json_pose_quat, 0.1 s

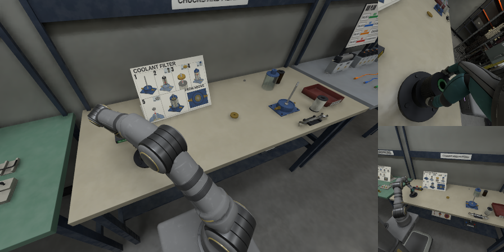R 460 165 73, 0 0 -100, -39 -92 0, 57, tips 14 6 105, 19 77 107, 4 74 106. Base. Camera 16 130 608, 65 -26 -71, -37 -93 0
{"arm": {"position": [0.460, 0.165, 0.073], "rotation": [0.001, -0.980, 0.201, 0.000], "gripper": 0.057, "thumb": [0.014, 0.006, 0.105], "index": [0.019, 0.077, 0.107], "middle": [0.004, 0.074, 0.106]}, "base": [0.000, 0.000, 0.000]}

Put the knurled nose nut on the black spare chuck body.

{"arm": {"position": [0.459, 0.165, 0.073], "rotation": [0.000, -0.997, -0.073, 0.000], "gripper": 0.058, "thumb": [0.014, 0.005, 0.105], "index": [0.019, 0.077, 0.108], "middle": [0.004, 0.075, 0.106]}}
